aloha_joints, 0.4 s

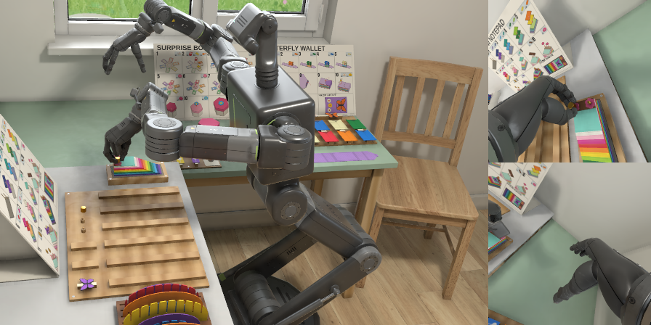R joints 100 99 -58 122 -88 85 -155, 368 -430 254, 0 0 -100, 100 0 0, 96, tips 15 -12 123, 21 106 124, 4 106 125, -13 107 122, -28 104 102. L joints 98 -14 -94 86 56 -100 110, 435 -175 73, 0 0 -100, -98 -19 0, 7, tips 15 -35 124, 23 -57 125, 6 -58 125, -10 -43 56, -22 -42 51. Torso joints 191. Base. Camera 711 1493 1060, -33 -80 -50, -94 33 10
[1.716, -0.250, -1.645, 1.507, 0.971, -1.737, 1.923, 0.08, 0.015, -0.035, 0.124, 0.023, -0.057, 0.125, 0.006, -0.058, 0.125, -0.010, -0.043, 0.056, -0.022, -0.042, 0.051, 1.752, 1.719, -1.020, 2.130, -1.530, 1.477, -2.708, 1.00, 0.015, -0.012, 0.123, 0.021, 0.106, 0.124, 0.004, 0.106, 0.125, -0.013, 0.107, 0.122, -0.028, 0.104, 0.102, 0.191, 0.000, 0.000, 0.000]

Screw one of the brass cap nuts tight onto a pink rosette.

[1.683, 0.015, -1.620, 1.711, 0.948, -1.214, 1.148, 0.00, 0.016, -0.045, 0.121, 0.023, -0.052, 0.123, 0.006, -0.054, 0.123, -0.010, -0.043, 0.056, -0.021, -0.041, 0.052, 1.749, 1.721, -1.025, 2.131, -1.532, 1.471, -2.709, 1.00, 0.015, -0.012, 0.123, 0.021, 0.106, 0.124, 0.004, 0.106, 0.125, -0.013, 0.107, 0.122, -0.028, 0.104, 0.102, 0.192, 0.000, 0.000, 0.000]
